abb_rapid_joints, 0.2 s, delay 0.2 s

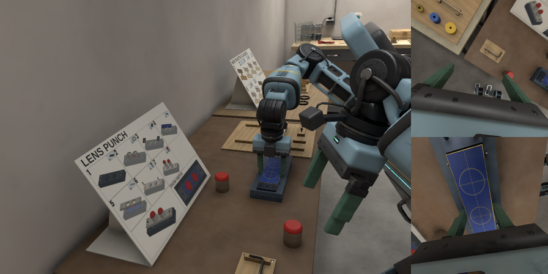R joints 170 40 -128 119 117 -71 172, 446 -203 34, 0 -1 -100, -94 34 0, 57. L joints 157 52 -75 111 107 -110 63, 449 255 246, 34 -1 -94, -1 -100 1, 110. Torso joints 286. Base. Camera 606 680 556, 5 -91 -40, -100 -2 -7
T_ROB_R: MoveAbsJ [169.7,40.2,-128.4,118.7,117.5,-71.2,171.9], vmax, fine, tool0;
T_ROB_R: g_MoveTo 57.2;
T_ROB_L: MoveAbsJ [157.1,52.4,-74.9,111.1,107.2,-109.6,62.7], vmax, fine, tool0;
T_ROB_L: g_MoveTo 110.0;
Set_torso [285.8];
Set_base [0.0,0.0,0.0];

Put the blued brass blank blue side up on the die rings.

T_ROB_R: MoveAbsJ [169.9,40.0,-128.3,118.5,117.9,-72.0,171.8], vmax, fine, tool0;
T_ROB_R: g_MoveTo 47.3;
Set_base [0.1,0.0,0.0];
